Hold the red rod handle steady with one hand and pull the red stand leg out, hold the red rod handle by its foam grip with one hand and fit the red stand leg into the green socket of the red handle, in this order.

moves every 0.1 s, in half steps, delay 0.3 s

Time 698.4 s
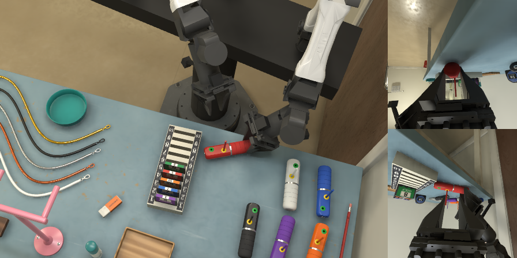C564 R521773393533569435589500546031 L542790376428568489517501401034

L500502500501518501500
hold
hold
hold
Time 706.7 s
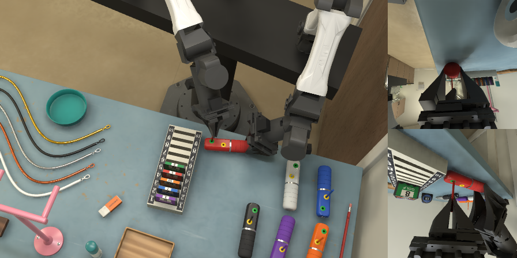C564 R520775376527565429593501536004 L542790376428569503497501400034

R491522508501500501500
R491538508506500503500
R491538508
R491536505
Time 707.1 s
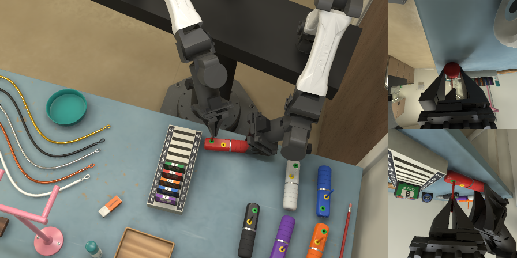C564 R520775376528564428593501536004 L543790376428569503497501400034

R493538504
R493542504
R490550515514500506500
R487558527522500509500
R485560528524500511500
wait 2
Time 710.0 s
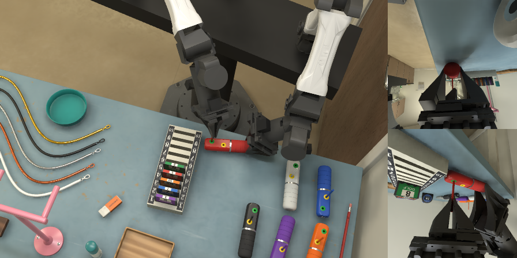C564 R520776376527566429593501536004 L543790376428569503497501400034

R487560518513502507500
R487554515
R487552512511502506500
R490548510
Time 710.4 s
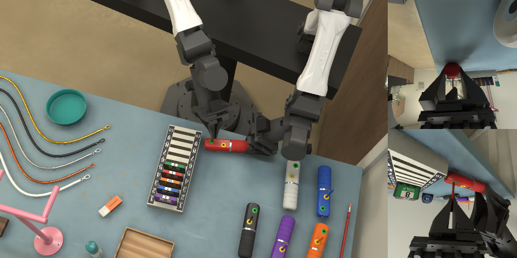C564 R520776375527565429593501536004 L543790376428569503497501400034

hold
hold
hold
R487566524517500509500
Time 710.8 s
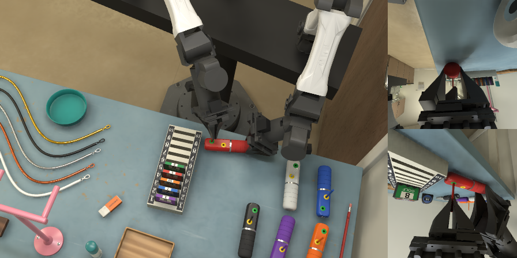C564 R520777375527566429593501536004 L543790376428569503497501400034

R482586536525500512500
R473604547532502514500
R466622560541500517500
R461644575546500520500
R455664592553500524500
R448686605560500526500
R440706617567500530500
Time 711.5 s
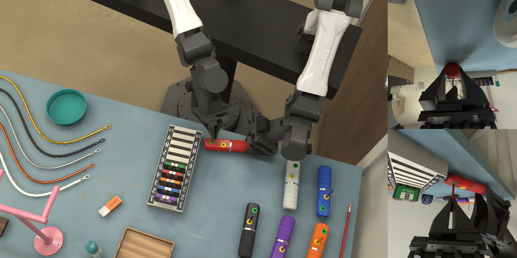C564 R520778375527567430593501536004 L543790376428569503497501400034

R439710624570500530500
R436716627571502532500
R437718628
R439718630568500532500
hold
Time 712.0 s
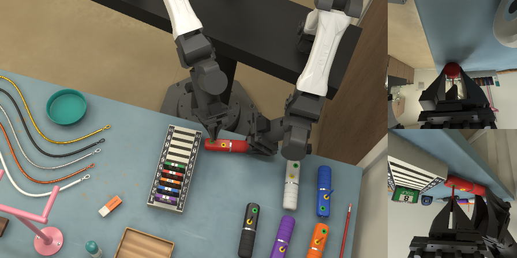C564 R520780376527568432593500537004 L543790376428569503497501400034

R436714627569502529500
R446684609562502527500
R459650588552502523500
R466626571543502520500
R472604554535502516500
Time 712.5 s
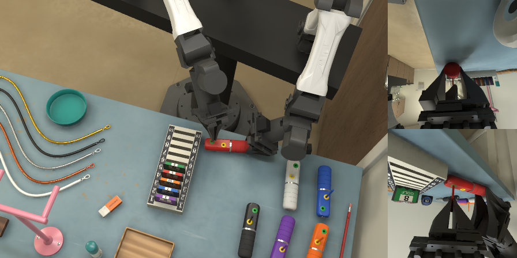C564 R520779375527567431593500536004 L543790376428569503497501400034

R479580542527502513500
R484560529520502509500
R484556526517502509500
hold
hold
R490528515510502505500
R497500503501502501500
R506474492493500498500
R506450480486500494500
R508446479485500493500
R510450482486500494500
R506474492493500498500
R499498499500500500500
R497502500500500500500
hold
R499502501501500501500
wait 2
R499502501500500500530 L507516510504500496500
L497504503501502501528
R498500504 L499502501
R494496508 L499502501501500501500
R490486518 L503500497500500500500
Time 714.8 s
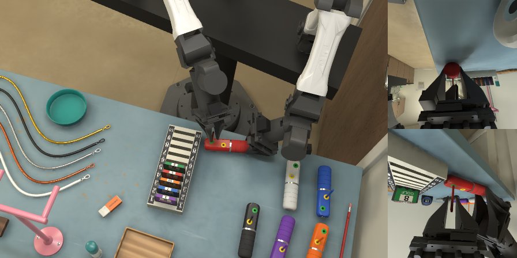C564 R520778375527566430593500536034 L542790376427568503496501400034

R489470529 L506494494500498497500
R485452539 L513472496
R480442549 L523448495
R479446556 L533430491
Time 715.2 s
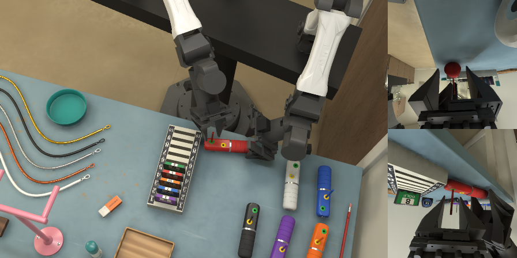C564 R518779379526568432593500536034 L542790376427569504496501400062

R480456557 L538426491
R486472549 L534436492
R492484535 L527452496497502503500
R495490518 L513470496
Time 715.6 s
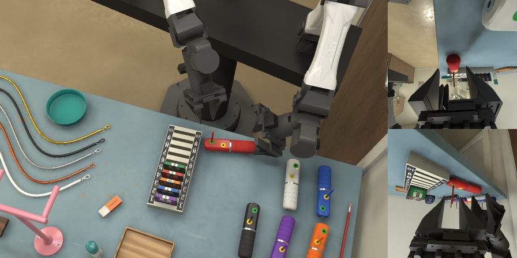C564 R514771389527567431593500536034 L548780376428570504497503400062

hold
L500486494
hold
hold
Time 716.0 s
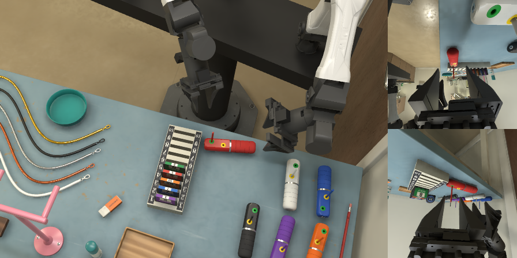C564 R513771394527568431593500537034 L552776376428570505496503400062

hold
hold
hold
hold
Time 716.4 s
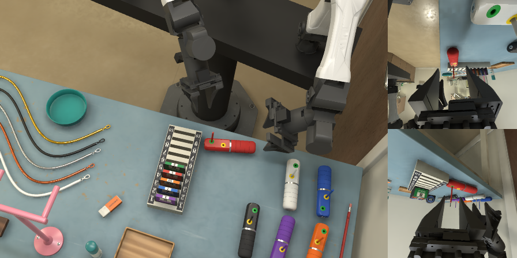C564 R513771394527568431593500537034 L552776376428570505497503400062

hold
hold
hold
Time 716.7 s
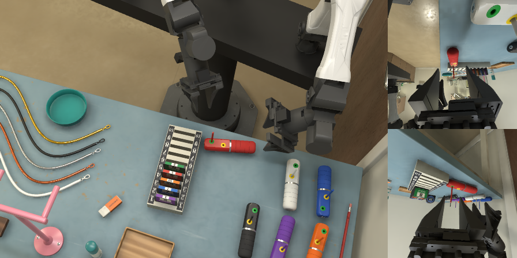C564 R513771394527568431593500537034 L552776376428570504497503400062

hold
hold
hold
hold
hold
hold
hold
hold
hold
hold
hold
hold
hold
hold
hold
hold
hold
hold
hold
hold
hold
hold
hold
hold
hold
hold
hold
hold
hold
hold
hold
hold
hold
hold
hold
hold
hold
hold
L499488496
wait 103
done
